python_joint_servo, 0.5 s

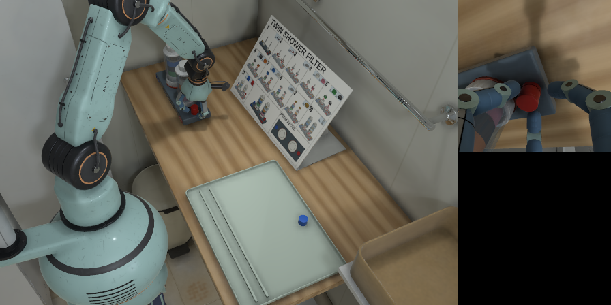R joints 56 28 114 32 33 142, 284 -363 902, 19 4 -98, -72 69 -11, 36, tips 0 -27 146, 22 13 146, -23 13 146. Torso joints 278. Base. Camera -811 -107 1950, 63 -22 -75, -32 -95 1
arm.servo_j([0.969, 0.496, 1.990, 0.551, 0.574, 2.474])
arm.gripper.move(0.036)
arm.move_thumb(0.000, -0.027, 0.146)
arm.move_index(0.022, 0.013, 0.146)
arm.move_middle(-0.023, 0.013, 0.146)
torso.move(0.278)
base.move(0.000, 0.000, 0.000)

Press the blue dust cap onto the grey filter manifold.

arm.servo_j([1.064, 0.443, 1.999, 0.504, 0.658, 2.354])
arm.gripper.move(0.037)
arm.move_index(0.023, 0.014, 0.146)
